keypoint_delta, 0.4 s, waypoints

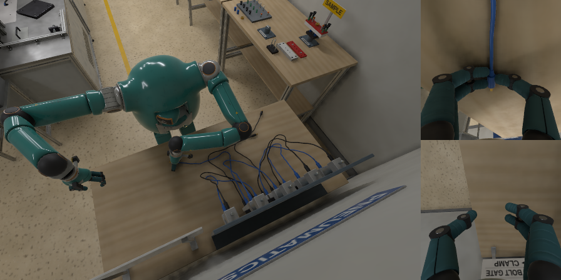R -477 798 205, 0 100 -1, 92 0 40, 50, tips 0 -34 146, 12 33 147, -12 33 147. L -173 972 375, -17 99 2, -10 0 -99, 8, tips 0 15 130, 12 -10 131, -12 -11 131. Base. Camera 974, 2 88 47, 100 -2 0

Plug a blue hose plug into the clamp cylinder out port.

R500500499495500500503500504t500500500i500500500m500500500 L500501499501501510499501493t500485490i500511493m500514492 B500501500
